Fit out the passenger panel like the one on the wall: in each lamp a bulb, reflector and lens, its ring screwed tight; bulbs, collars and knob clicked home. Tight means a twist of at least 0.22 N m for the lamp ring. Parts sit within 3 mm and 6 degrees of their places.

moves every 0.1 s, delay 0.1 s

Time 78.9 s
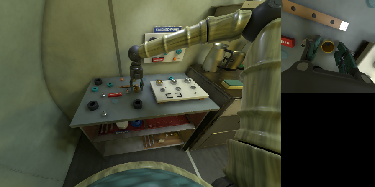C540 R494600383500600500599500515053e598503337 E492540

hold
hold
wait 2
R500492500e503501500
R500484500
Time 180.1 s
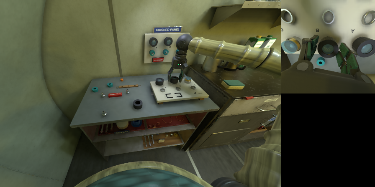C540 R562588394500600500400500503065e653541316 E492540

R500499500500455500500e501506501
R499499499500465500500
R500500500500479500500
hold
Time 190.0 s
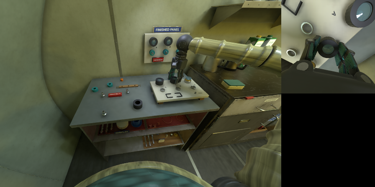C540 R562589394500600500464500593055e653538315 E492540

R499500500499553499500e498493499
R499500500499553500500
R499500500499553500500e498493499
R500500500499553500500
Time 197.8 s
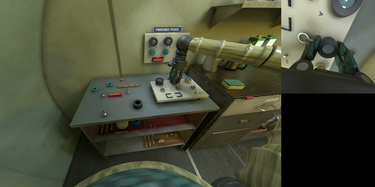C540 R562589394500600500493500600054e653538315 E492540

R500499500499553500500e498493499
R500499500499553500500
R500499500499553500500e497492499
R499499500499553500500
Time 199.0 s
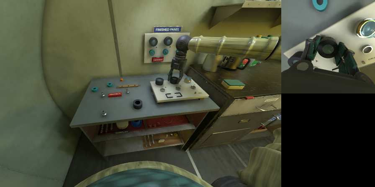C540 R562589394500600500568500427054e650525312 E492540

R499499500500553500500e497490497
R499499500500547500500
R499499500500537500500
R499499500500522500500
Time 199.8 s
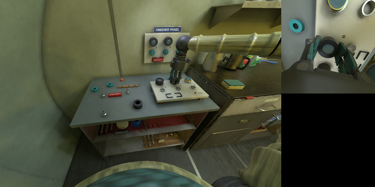C540 R562589394500600500502500400055e648520310 E492540

hold
R499499500500504500500
R499499500500506500500e501502500
R499499500500508500500
R499499500500508500500
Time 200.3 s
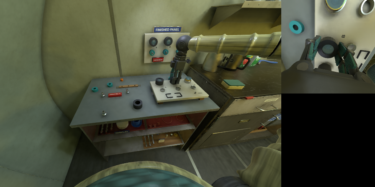C540 R562589394500600500497500400055e648521310 E492540

R499499500500507500500
hold
hold
R499500500500503500515
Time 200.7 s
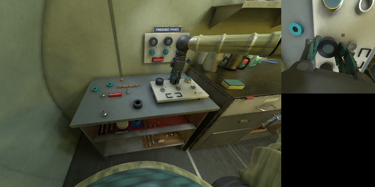C540 R562589394500600500493500400054e648520310 E492540

hold
hold
hold
R500499499
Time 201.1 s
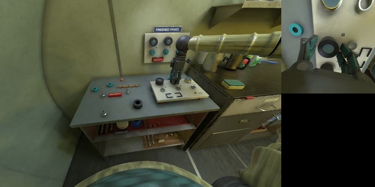C540 R562589394500600500490500400070e648520310 E492540

R500499499500500500500
hold
hold
R499493500
R499485500
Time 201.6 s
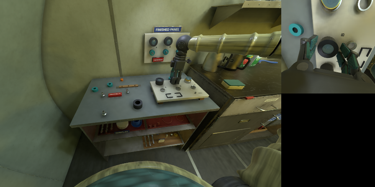C540 R562588393500600499490499400070e647520310 E492540

R496478497500499500500
R492476494500497500517e497493498
R486478490500494500500e496493499
R480484486500492500500e494492501
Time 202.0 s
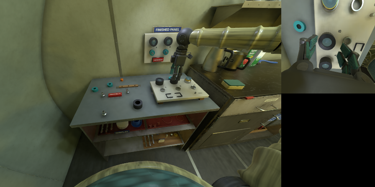C540 R560580392500600500493500400079e647517309 E492540

R473489481500489500500e493491502
R468494477500487500500e491491504
R463499473500485500500e489492506
R460503471500483500500e487492508
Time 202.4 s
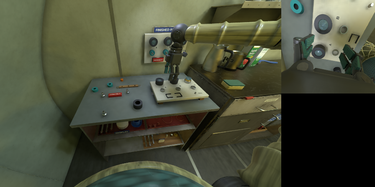C540 R546576382500600500514500401087e642513310 E492540

R458506470500482500500e485493511
R458509470499481500500e483493513
R458512471499481501500e482494514
R459513471500482501500e480494515
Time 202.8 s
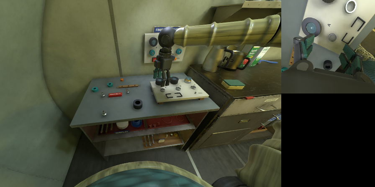C540 R530579370501600500537499407087e637510314 E492540

R459514471500482501500e478494516
R459515471499482501500e475494518
R459515471499484501500e473495519
R461514472500486501500e472495518
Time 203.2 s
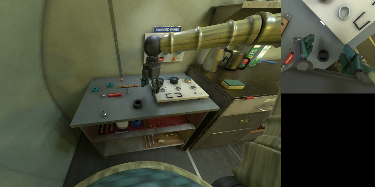C540 R511586356501600500563500422087e624506323 E492540

R465513475500487501500e473495516
R471511479500489501500e476496513
R479509485499493500500e482497510
R486505491499496500500e488500508
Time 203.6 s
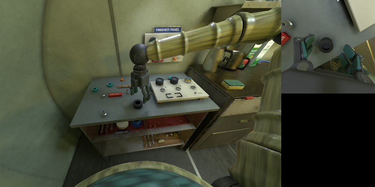C540 R499591348501600500574500432087e615504328 E492540

R493501496e496501504
R498500499500500501500e500501500
R500500500
hold
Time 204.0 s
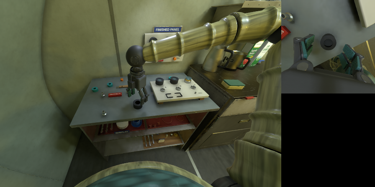C540 R497591346500600500575500434087e612503330 E492540

hold
hold
hold
R500500500
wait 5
R500505500500500500484
R500512499
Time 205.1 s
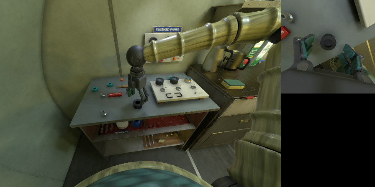C540 R497592346500600500575500434085e612504330 E492540

R500519499
R499521500e497508509
R499518500
R500513500
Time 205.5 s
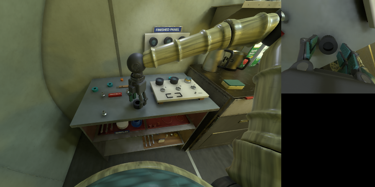C540 R497601346500600499575500434071e611507333 E492540

R500506500
R500502500
hold
R500500499500500500480
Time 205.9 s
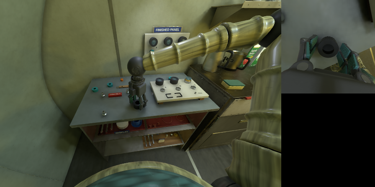C540 R497603346500600500575500434071e610507333 E492540

hold
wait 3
R499500500500500500495
hold
hold
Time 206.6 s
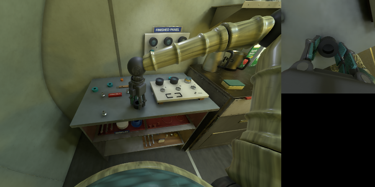C540 R497602346500600500575500434055e610507333 E492540

hold
R500492500
R501483500e504496494
R504474502e508495491
R507470504500499500500e511494488
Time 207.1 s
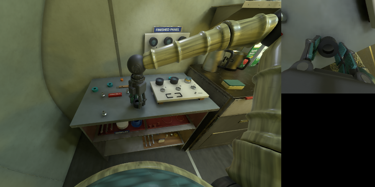C540 R497598346500600500575500434055e612505331 E492540

R512469506500497500500e515496487
R516471509500495499500e518501488
R522474513500493500500e522505488
R527478515500491500500e526508487
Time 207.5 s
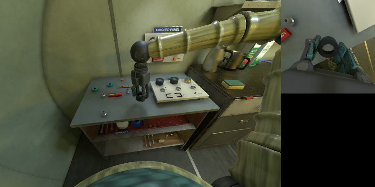C540 R503585350500600500578500438055e621505325 E492540

R533481518500490500500e528512487
R538484521500488499500e530516487
R542488524500487499500e531519487
R545491525500486499500e531520486
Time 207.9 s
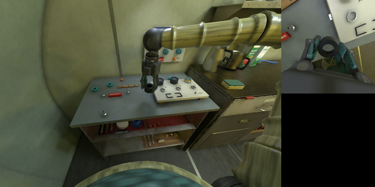C540 R516578357499600499586500450055e631510321 E492540

R547494526501485499500e530522486
R548496527501485499500e529523486
R548499527500485499500e526523487
R548500527500485499500e525523487
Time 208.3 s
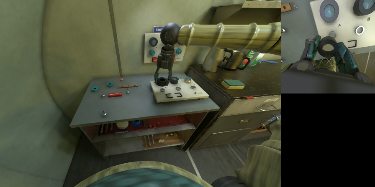C540 R538574369499600500596500472055e647522313 E492540

R548502526501485499500e522522488
R548503526501485499500e520521488
R548504527501486499500
R547505527500487499500
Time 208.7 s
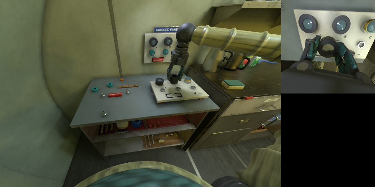C540 R556575379500600500600500491055e654530309 E492540

R547505527500489499500
R546505527501490499500e512516492
R542504524501492499500e510515494
R536504520501494499500
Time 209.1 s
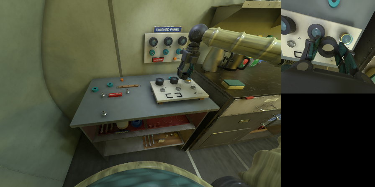C540 R579577392500600499599500510055e660538304 E492540

R525503514501496499500
R515501509
R506500505
hold
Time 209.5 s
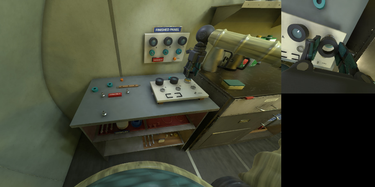C540 R589578397500600500599500515055e662540303 E492540

hold
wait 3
R499499500
R498499500
hold
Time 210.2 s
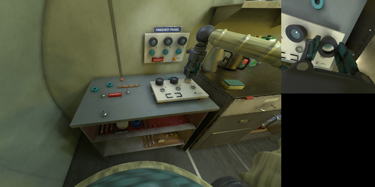C540 R589578398500600500599500515055e661540303 E492540

hold
hold
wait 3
R500504499500494500500
R500509499500488500500
